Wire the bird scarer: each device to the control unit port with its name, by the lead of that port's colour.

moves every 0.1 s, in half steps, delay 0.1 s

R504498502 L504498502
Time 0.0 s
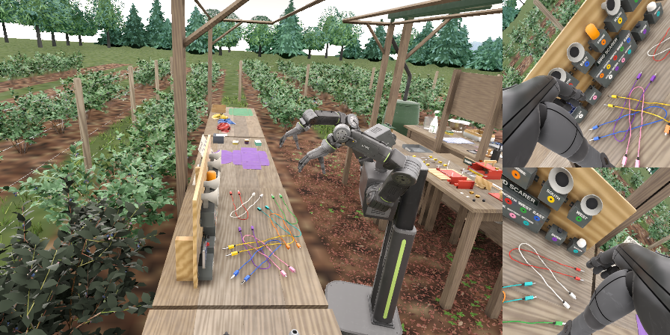C520 R562630693500600500403500524081t513490603i518589604m503590605r489590602l476588586e651599723 L570619572500600500597500476081t513510603i518411604m503410605r489410602l476412586e658605547

R504494502 L504494502
R504484502e497486500 L504484502e498486501
R503470500e497472500 L502468503e498470501
R503454500e497456500 L502452503e498454501
R504438502e498448497 L504438502e495444504
R502434503e498444497 L503434500e495442504
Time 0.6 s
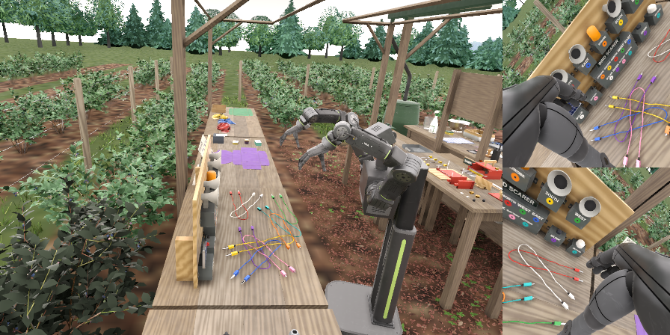C520 R562625692500600500403500524081t513490603i518589604m503590605r489590602l476588586e651593723 L570614572500600500597500476081t513510603i518411604m503410605r489410602l476412586e657599547

R502434503e498444497 L503434500e495440504
R501438502e497444500 L503438500e497442502
R503440500e497444500 L504440502e498442501
R503442500e498444501 L504442502e498442501
R504444502e500444500 L504442502e500442500
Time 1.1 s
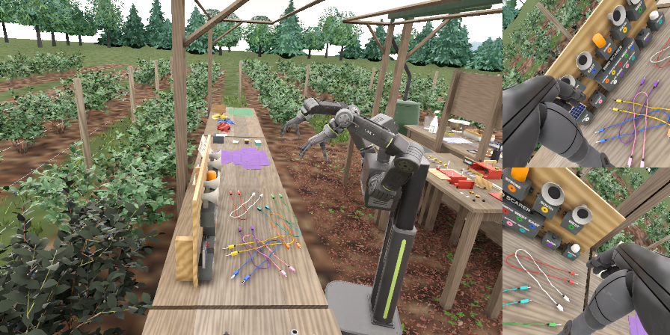C520 R562611692500600500403500524081t513490603i518589604m503590605r489590602l476588586e650582723 L570600572500600500597500476081t513510603i518411604m503410605r489410602l476412586e657588548

R504442502e500444500 L504442502e498442501
R504442502e500444500 L502442503e497444500
R504444502e498444501 L502444503e497444500
R504444502e498444501 L502444503e497444500
R502448503e498444501 L504448502e500444497
